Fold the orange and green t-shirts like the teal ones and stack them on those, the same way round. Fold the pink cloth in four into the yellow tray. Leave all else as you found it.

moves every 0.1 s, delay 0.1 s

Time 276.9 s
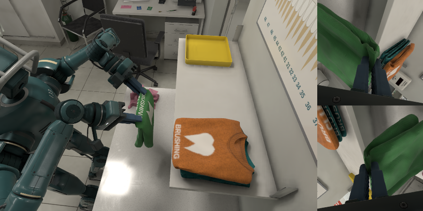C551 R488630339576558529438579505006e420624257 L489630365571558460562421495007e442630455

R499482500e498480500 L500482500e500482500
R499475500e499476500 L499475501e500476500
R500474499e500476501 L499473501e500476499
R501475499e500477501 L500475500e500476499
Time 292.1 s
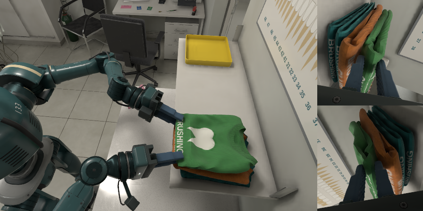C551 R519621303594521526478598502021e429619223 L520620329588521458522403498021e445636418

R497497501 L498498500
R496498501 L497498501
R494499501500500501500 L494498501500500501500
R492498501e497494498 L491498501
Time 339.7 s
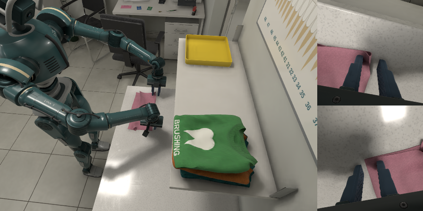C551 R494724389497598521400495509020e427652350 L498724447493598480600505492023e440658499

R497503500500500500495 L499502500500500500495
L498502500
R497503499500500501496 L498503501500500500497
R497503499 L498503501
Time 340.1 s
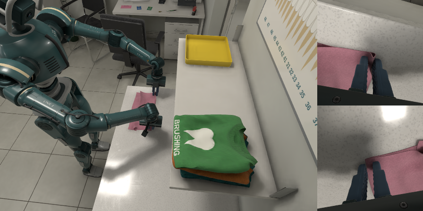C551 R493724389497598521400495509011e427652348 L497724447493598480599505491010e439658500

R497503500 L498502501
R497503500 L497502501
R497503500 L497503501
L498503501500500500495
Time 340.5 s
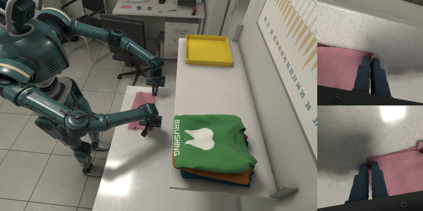C551 R492724389497598522401495509007e427652348 L496724447493598480600505491005e439658502

hold
hold
R499501499 L500500500
R499499499 L499498500
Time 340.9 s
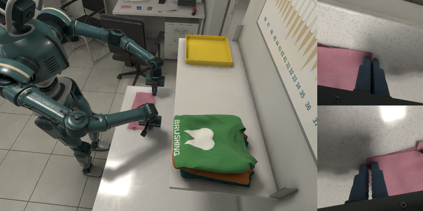C551 R492724389497598521401495509007e426652347 L496724447494598479600505491002e439658502

R499496500500500499500 L499496500
R499494500 L500493501500500499500
R499492500500500499495 L500492501
R499492500 L500492500
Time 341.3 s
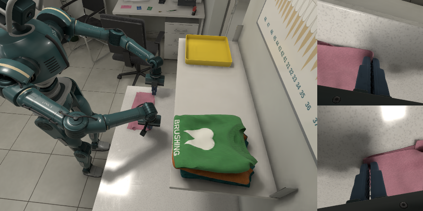C551 R491723389498598521400496509005e426652346 L495722447494598480600504491002e439658503

R499493500 L499494500
R500495500 L499495500500500499500
L500498500
hold
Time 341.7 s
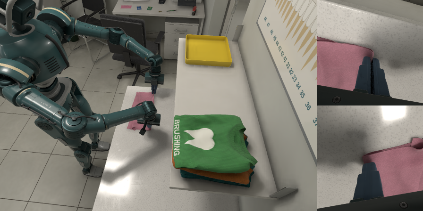C551 R491720389498598521400496509000e426650345 L495719447495598480600503491002e439657505

hold
R500500500
hold
R500500500500500500510
R501501500
R503502501500500500524
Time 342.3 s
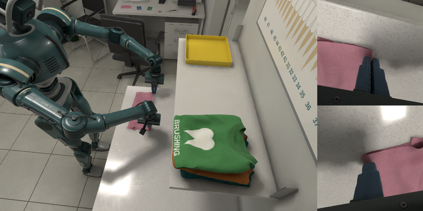C551 R491720389498598521400496509000e426650345 L495719447495598480600503492002e439657505

R503503501
R503503501500500499518
R503503500
R502502500
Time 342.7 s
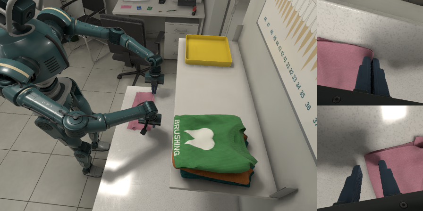C551 R492721389498598522400496509033e426651346 L495719447495598480600503492002e439657505

hold
hold
R500502500
R500504500
R500506500
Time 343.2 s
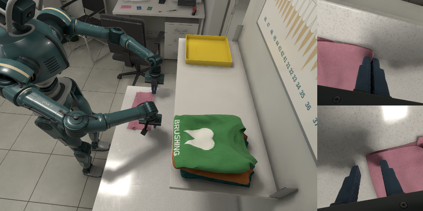C551 R493721389499598522400497509034e426651347 L495719447495598480600503492002e439657505

R500507500
R500507500
R500505501
R500503500
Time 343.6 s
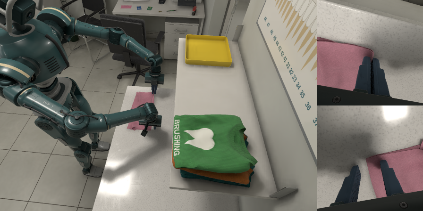C551 R493724389499598522400497509034e426652347 L495719447495598480600503492002e439657505

hold
hold
R500502500499500500496
R499502500
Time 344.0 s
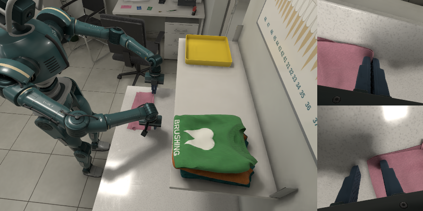C551 R493724390499598522400497509032e427652348 L495719447495598480600503492002e439657505

hold
hold
hold
R499502500500500501495
hold
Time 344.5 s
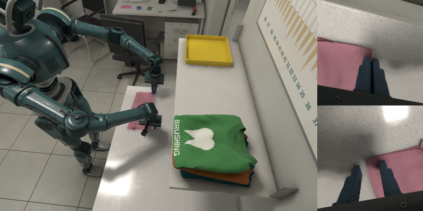C551 R493724390499598521400497509030e427652348 L495719447495598480600503492002e439657505

hold
hold
R499502500500500500495
hold
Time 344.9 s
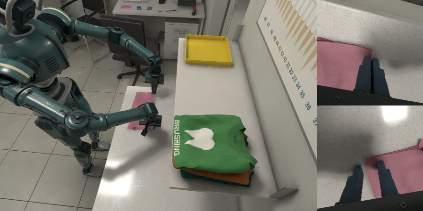C551 R492724390498598521400496508025e427652348 L495719447495598480600503492002e439657505

R499502499
hold
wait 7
R499502499500500500500
hold
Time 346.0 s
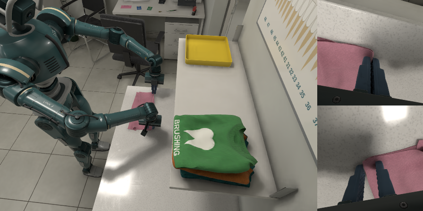C551 R492724390498598521400496508020e427652348 L495719447495598480600503492002e439657505

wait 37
R499503500500500500495
hold
hold
hold
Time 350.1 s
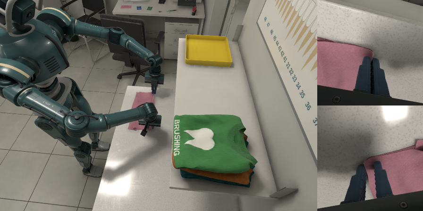C551 R492724390499598521400497508015e426652347 L495719447495598480600503492002e439657505

R499502499500500500495
hold
R499503499
R499503500
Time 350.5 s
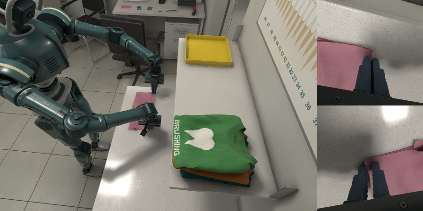C551 R492724390499598521400497508010e426652347 L495719447495598480600503492002e439657505

R499503500500500500497
hold
R499503499
hold
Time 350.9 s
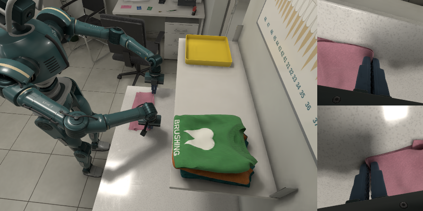C551 R492724390499598521400497508006e426652347 L495719447495598480600503492002e439657505

hold
R498503499
hold
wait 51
R498495500 L499492500500500499500
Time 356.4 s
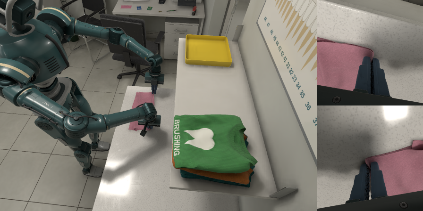C551 R492724390499598521400497508005e426652346 L495719447495598480600503492002e439657505

R497487500 L497484500500499499500
R497479500500499499495 L496479501500499498500
R497476500500499498500 L494477501499499498500
R496473500500499498500 L492475501500497498500
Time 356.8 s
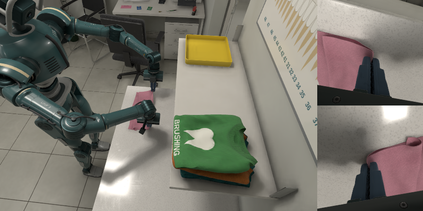C551 R491718390500598521400498507003e425650344 L494713448497598480600501492002e439655508

R496471500500499498500 L490473500500496498500
R496466499500496498500 L487470498500494497500
R495463498500493497500 L483468498500493497500
R494461497500491497500 L479469497500492497500
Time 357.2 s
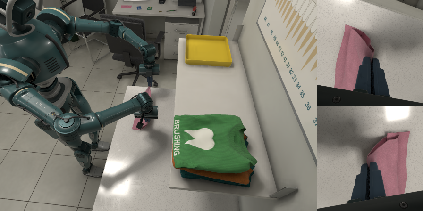C551 R489705389502598521400501504002e424644339 L489701447503598479600497500002e439651515

R494463496500490496500 L478472496500492497500
R496470496500489496500 L478479495500491497500
R498481496500488497500 L479486495500490497500
R499489497501487498500 L478492494501488498500
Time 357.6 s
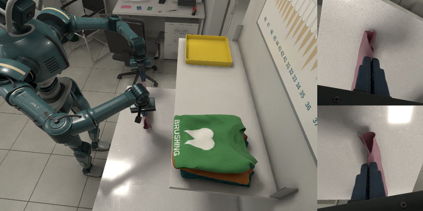C551 R487691388505598522401507489002e421638334 L480690446510598480599493512002e438646521

R500493498501487498500 L479494493501487498500
R500494499501487498500 L478495492501487498500
R500495499501487498500 L478495491501487498500
R501496499501487498500 L478496490501487498500
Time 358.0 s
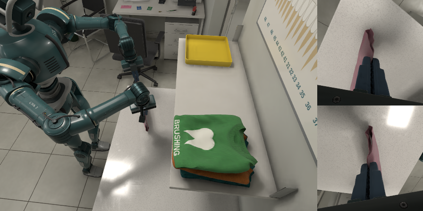C551 R487688387503597524405510471002e421637334 L471688443516597484595489530002e437646522

R502497498501487498500 L479496489501487498500
R502497499501487498500 L480497488501487498500
R502498499501488498500 L480498488501488498500
R502499500501488498500 L481498488501489498500
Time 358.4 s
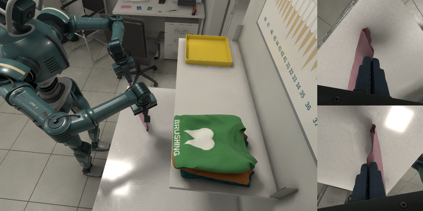C551 R487687387501597525412513454002e421637334 L462686438521597489587486547002e439645519

R503499500501489498500 L482498488501489498500
R503499499501490498500 L484499488500490498500
R503499499501491498500 L485499489500491499500
R503500499500492498500 L486500490501492499500
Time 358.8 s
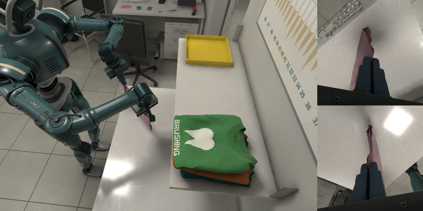C551 R488686386500596527421516441002e422637335 L454686433525596493579484559002e441646512

R504500500500493499500 L488500491501493499500
L493500495
hold
hold
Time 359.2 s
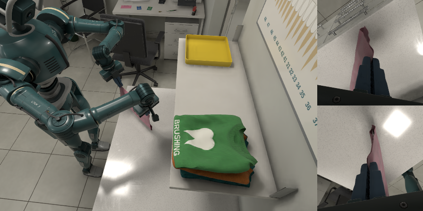C551 R490686386499596527426517435002e423637337 L451686430527596496574482565002e442646507

hold
hold
hold
hold
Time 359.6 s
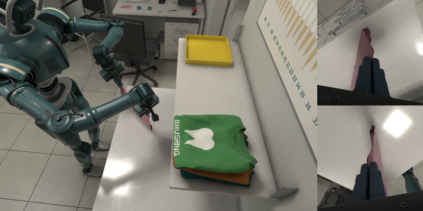C551 R490686386499596527426517435002e423637337 L450686430526596496574483565002e442646507

hold
hold
hold
hold
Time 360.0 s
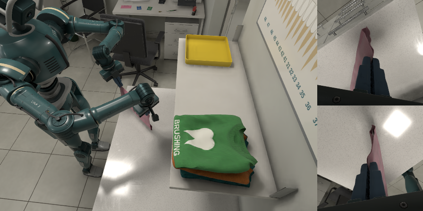C551 R490686386499596527426517435002e423637337 L451686430526596496574483565002e442646507

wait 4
R495489496 L496489496e503484496
R489479491 L489479490e505472489
R476474479 L476474479e506463478
R470480475 L471480475e504464471
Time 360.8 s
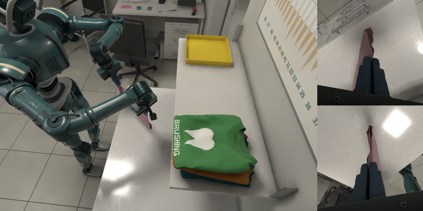C551 R487681384499596527426517435002e421635334 L447680427526596495574483565002e443640505

R496496496 L496495496500499500500e500476498
R524509520e521500524 L523509520e498493525
R509505510 L510505510e500501510
R482490485 L482491485
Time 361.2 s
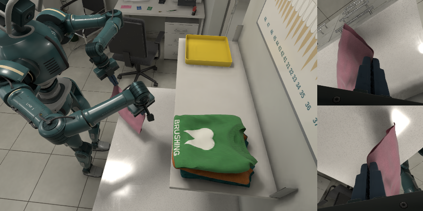C551 R487680384498596527426517435002e420635332 L448679428526596496574483565002e443631503

R490498489 L489497490
R519511514 L519510515
R516514517 L518513516
R492507497 L493507496
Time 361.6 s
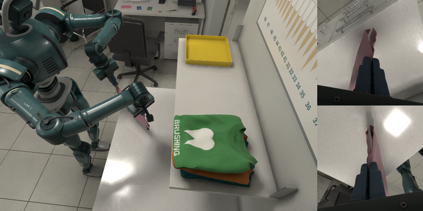C551 R487680384499596527426517435002e420633332 L448679427527596496574482565002e443631503

R487502487 L486502488
R502504498 L501504499
R515506513 L515506513
R514505515 L514505514
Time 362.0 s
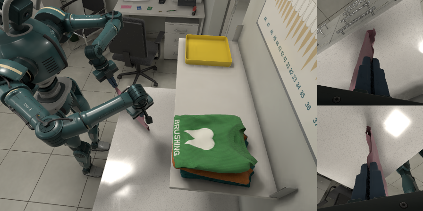C551 R485682382499596527426518436002e419634331 L446681426527596496574482565002e443632502

R505501505 L505501505
hold
R500500499
hold
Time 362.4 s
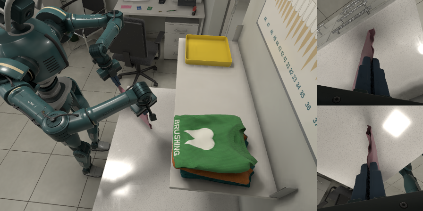C551 R487683384499596527426517435002e421635334 L448682428526596496574483565002e443633506

hold
hold
hold
L499500500
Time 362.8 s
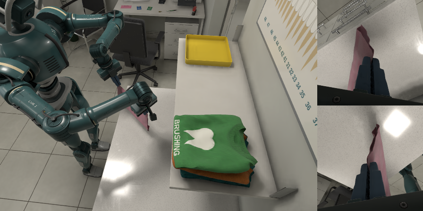C551 R488683385499596527426517435002e422635334 L448682428526596496574483565002e443633506

hold
hold
hold
hold
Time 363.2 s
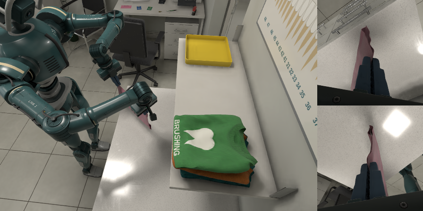C551 R488683385499596527426517435002e422635334 L448682428526596496574483565002e443633506

hold
hold
hold
hold
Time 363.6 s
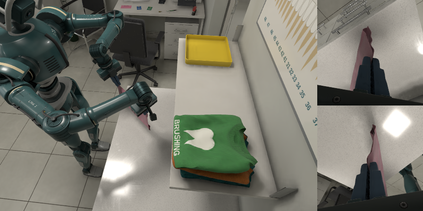C551 R488683385499596527426517435002e421635334 L448682428526596496574483565002e443633506

hold
hold
hold
hold
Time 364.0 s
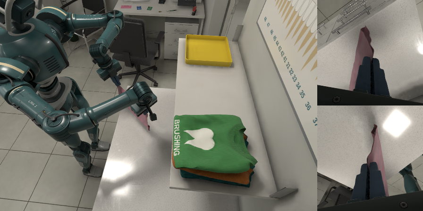C551 R488683385499596527426517435002e421635334 L448682428526596496574483565002e443633506

hold
hold
hold
hold
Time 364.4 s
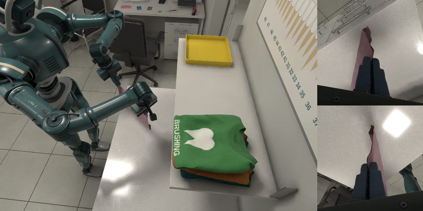C551 R488683385499596527426517435002e421635334 L448682428526596496574483565002e443633506

hold
hold
hold
R495483506504499501500 L506483494498501496500
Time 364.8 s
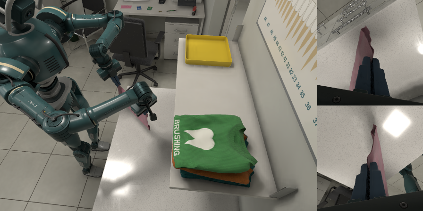C551 R488683385499596527426517435002e421635334 L448682428526596496574483565002e443633506

R489465512509498502500 L511465487497502492500
R484451518511497502500 L516452481496502489500
R482449520511497503500 L517450479495502489500
R484454520511497503500 L517453480495502490500
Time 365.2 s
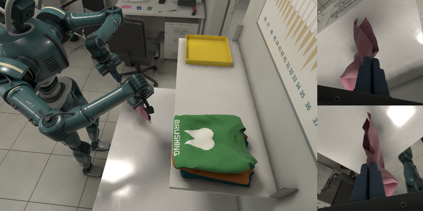C551 R484671389496593536427522436002e420632333 L452670424535593492573478564002e443626503

R487462516510498502500 L514461484497502491500
R492476510507499500500 L509476491500501493500
R499496501503500497500 L501497499503500496500
R515547485497503491500 L487547517509498501500
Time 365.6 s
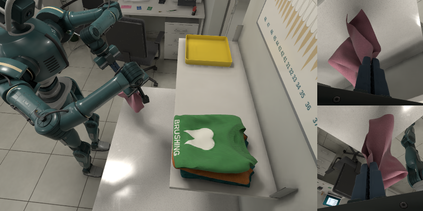C551 R478655396493587548428529437002e420628332 L458654417547588487572471563002e443618499

R527580472493505487500 L476580531514495505500
R520524477495504489500 L483522523512496504500
R508450491499502492500 L494448508508498500500
R504482496499502493500 L494482506506498499500
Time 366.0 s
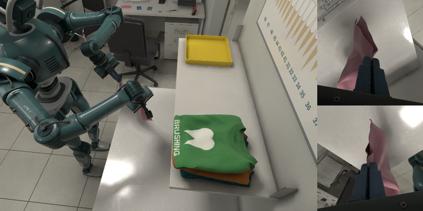C551 R486667388509590544430536439002e416635328 L452667425544590503570464562002e443624498

R507565494499502493500e489525490 L491562510507498499500
R510578493504501491500 L497573508509499495500e502521485
R508535496509500488500 L501531504511500491500e498489478
R502505500511501486500 L499503503511500487500e495473473
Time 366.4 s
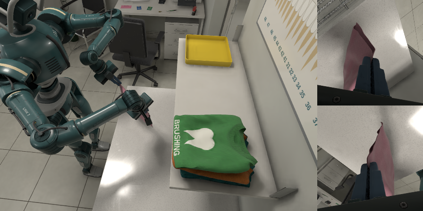C551 R489682386520587546433546441002e413639324 L451681429548587514567453558002e443625494

R500505502510501488500 L499504504510500488500e494479473
R503506501506500492500 L503504503506500492500e496488484
L503502501e498495494
hold
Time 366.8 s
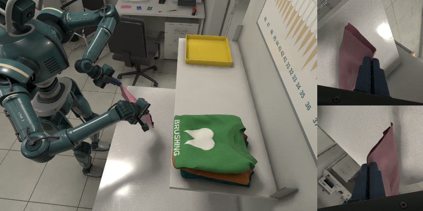C551 R490683386531577555441561448002e406644319 L450682430559577524559439552002e442617485

hold
hold
hold
R500501500 L501501500
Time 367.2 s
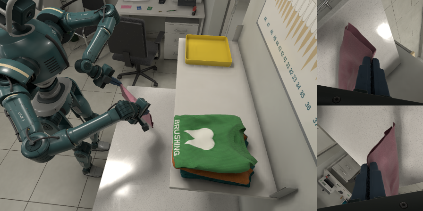C551 R490683386532577555441562448002e406644319 L450682430559577524559438552002e441616484

hold
hold
hold
hold
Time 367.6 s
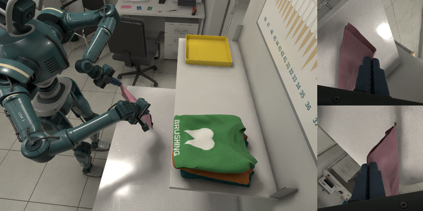C551 R490683386532577555441561448002e406644319 L450683430559577524559438552002e442616485

hold
hold
hold
hold
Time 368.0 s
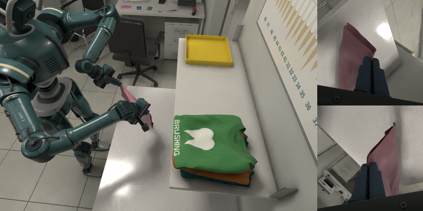C551 R490683386532577555441561448002e406644319 L450683430559577524559438552002e442616485

hold
R500501499 L500501500
R498506498500500501500 L498506498500500501500e499497496
R496511496 L496511496e498494492
R496515496499500502500 L496515496499500502500e499498494
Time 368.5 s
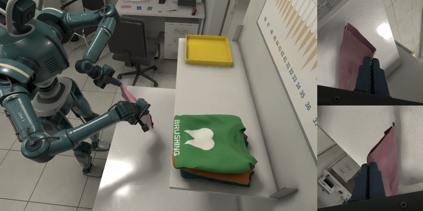C551 R489684386531577555441561448002e406645319 L450684430559577524560439552002e441616484

R498516498498500502500 L498516498498500502500e501504499
R503518504 L503518503498500502500
R508518508499500501500 L508518507
R512517510499500501500 L511517510499500501500
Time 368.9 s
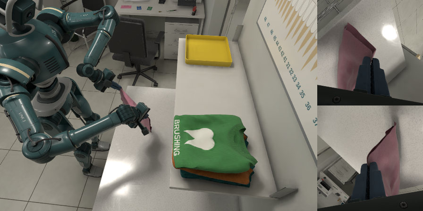C551 R489691385529579554439559446002e406646320 L450690429557579522561441553002e441617483

R514516511 L513516512
R515516513 L515516514
R516515514 L516515514e503513515
R516516514 L516516514
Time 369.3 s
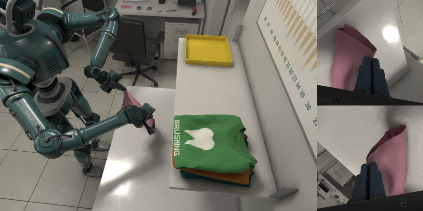C551 R494698390528580553439557446002e412650326 L455697434556580521562442554002e443621488

R516518513 L515518514
R515519513 L515519513
R515518512 L514519513
R515518512 L515518513
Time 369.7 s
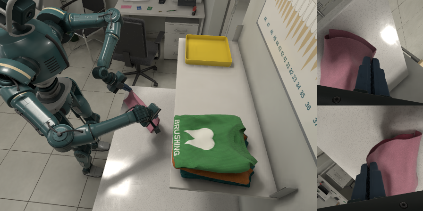C551 R501705396528580553439557446002e417653333 L461705439556580521562442554002e444626493

R515518512 L514518513
R514517513 L514518512
R514517512 L513517512
R513516511 L513515511
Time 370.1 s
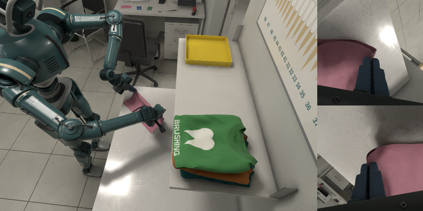C551 R507713401528580553439557446002e422657343 L468712445556580521561442554002e444630498

R513515510 L512514511
R512513510 L511513510
R511512509 L510512509
R510510508 L509511508
